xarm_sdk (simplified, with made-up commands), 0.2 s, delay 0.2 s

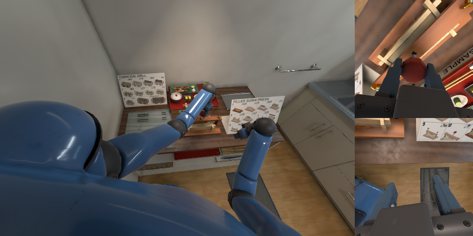R 548 -179 1104, 36 3 -93, 62 -76 21, 64. L 663 82 1031, -1 0 -100, 45 89 0, 42. Base. Head 24 54. Camera 97 30 1716, 54 24 -81, 41 -91 0
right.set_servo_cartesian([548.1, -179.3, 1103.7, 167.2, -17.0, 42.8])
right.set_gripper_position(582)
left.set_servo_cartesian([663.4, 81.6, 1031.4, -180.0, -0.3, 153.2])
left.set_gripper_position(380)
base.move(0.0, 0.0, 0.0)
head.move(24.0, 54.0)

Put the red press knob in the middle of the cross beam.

right.set_servo_cartesian([548.3, -179.3, 1103.7, 167.2, -17.0, 42.8])
left.set_servo_cartesian([663.2, 82.9, 1028.9, -180.0, 0.4, 153.1])
left.set_gripper_position(289)
base.move(0.1, 0.0, 0.0)
